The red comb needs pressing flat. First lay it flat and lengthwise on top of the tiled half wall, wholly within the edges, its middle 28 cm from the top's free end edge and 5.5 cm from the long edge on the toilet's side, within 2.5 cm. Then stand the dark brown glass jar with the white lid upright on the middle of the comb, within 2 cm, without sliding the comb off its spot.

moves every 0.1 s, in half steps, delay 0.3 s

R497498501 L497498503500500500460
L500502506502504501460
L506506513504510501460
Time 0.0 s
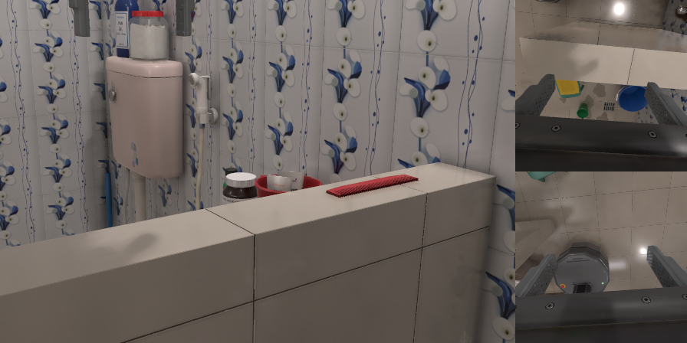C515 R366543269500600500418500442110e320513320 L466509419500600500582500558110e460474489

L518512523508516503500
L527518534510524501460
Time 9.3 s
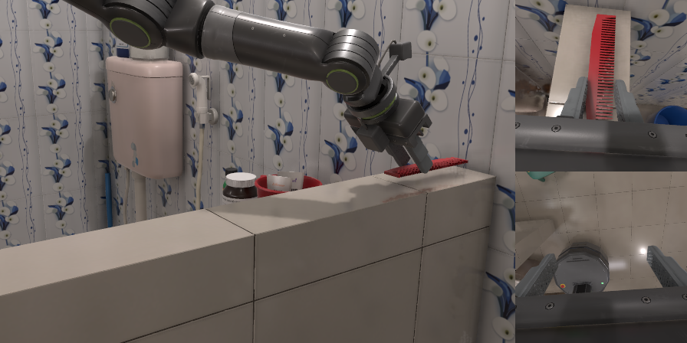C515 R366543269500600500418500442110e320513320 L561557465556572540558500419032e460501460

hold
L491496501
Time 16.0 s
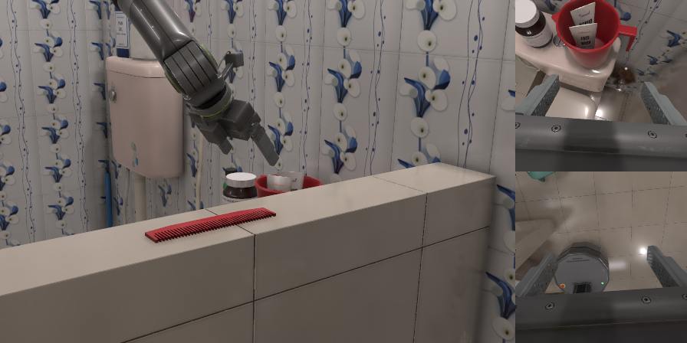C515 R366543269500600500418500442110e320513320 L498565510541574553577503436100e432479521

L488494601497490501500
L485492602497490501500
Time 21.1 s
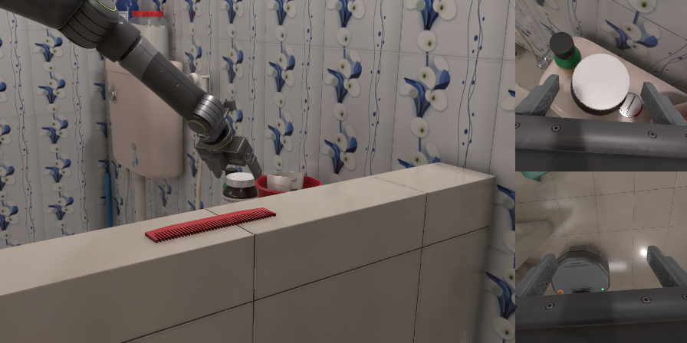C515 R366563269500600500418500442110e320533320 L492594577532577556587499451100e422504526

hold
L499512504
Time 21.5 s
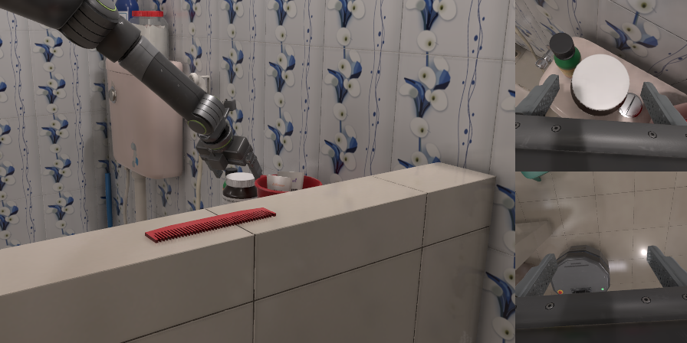C515 R366563269500600500418500442110e320533320 L492594577532577556587499451100e422504526

L505552510502502501500
L501546509
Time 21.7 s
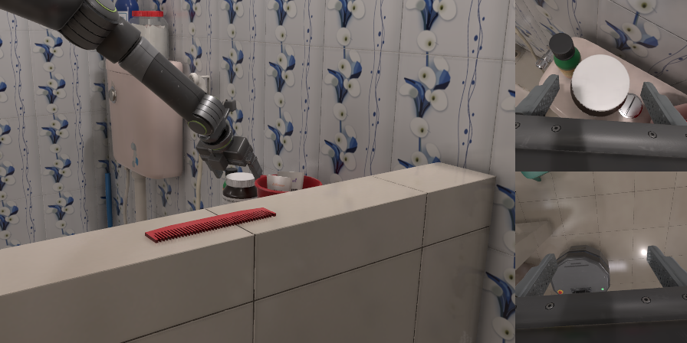C515 R366563269500600500418500442110e320533320 L492595577532577556587499452100e422506526

L500530506
L499512504500500500500
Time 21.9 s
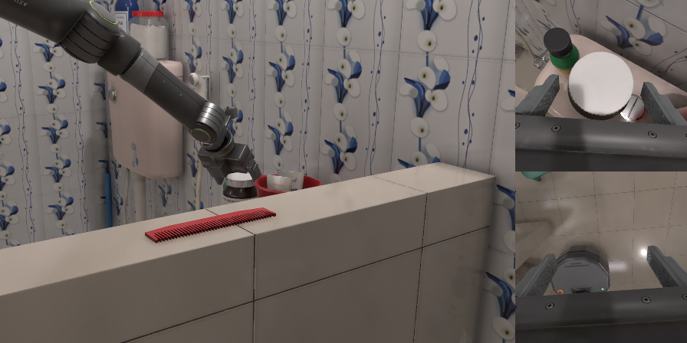C515 R366563269500600500418500442110e320533320 L492600578532577556587499451100e423513522

L496502501
hold
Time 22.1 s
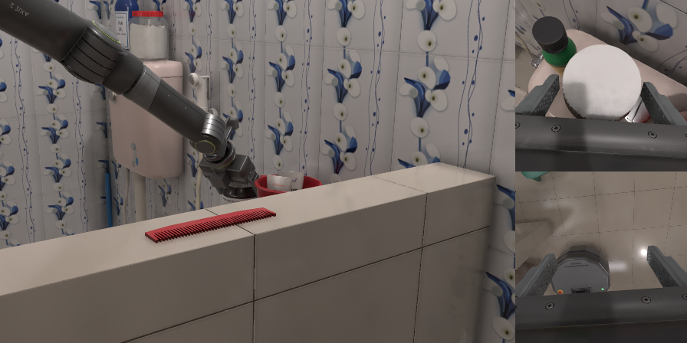C515 R366563269500600500418500442110e320533320 L493606579532577556587500451100e426521516

L496496501500500500472
hold
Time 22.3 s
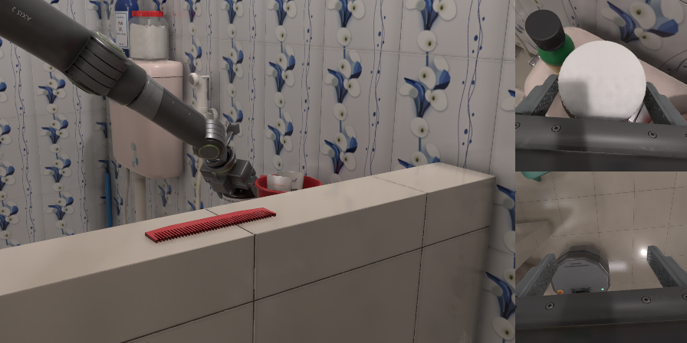C515 R366563269500600500418500442110e320533320 L493608580532577556587500451100e429524511

hold
hold
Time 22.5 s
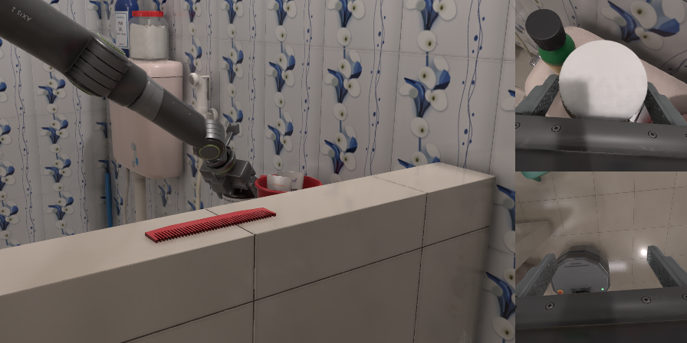C515 R366563269500600500418500442110e320533320 L493608580531577556587500451100e429525511

hold
hold
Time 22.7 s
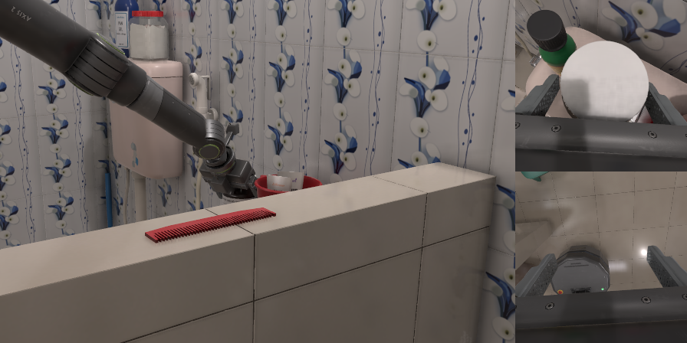C515 R366563269500600500418500442110e320533320 L493608580531577556587500451100e429525511

hold
L498486499
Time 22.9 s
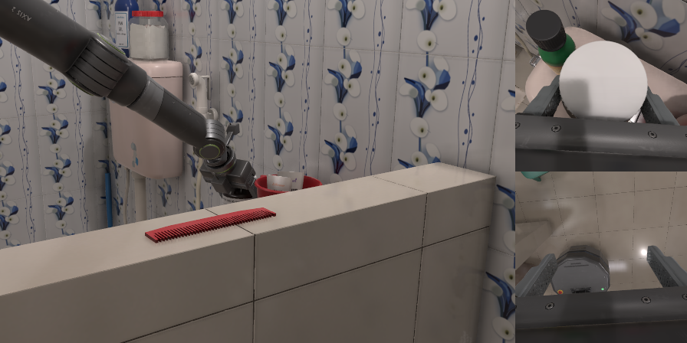C515 R366563269500600500418500442110e320533320 L493608580531577556587500451085e429525511

L498472499
L496464501
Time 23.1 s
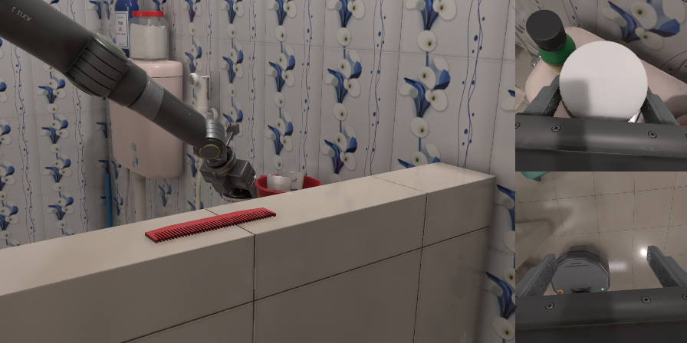C515 R366563269500600500418500442110e320533320 L493608580531577556587500451085e429525511

L494466498
L496476499
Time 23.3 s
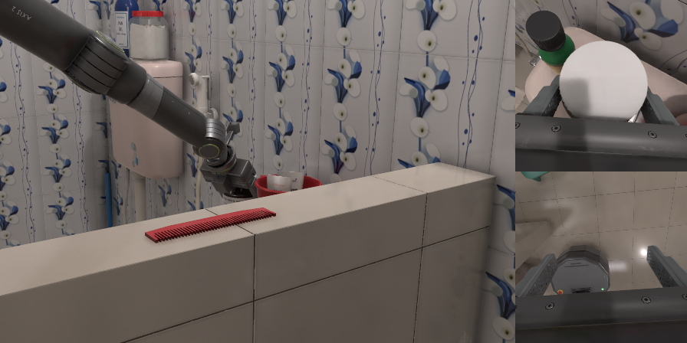C515 R366563269500600500418500442110e320533320 L494607580531577556587500451085e428524512

hold
hold
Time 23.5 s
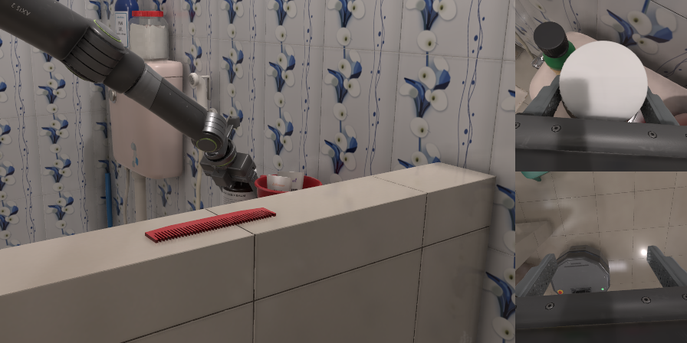C515 R366562270500600500418500442110e320533320 L493603580531577556587500451085e425519517

hold
L483488488
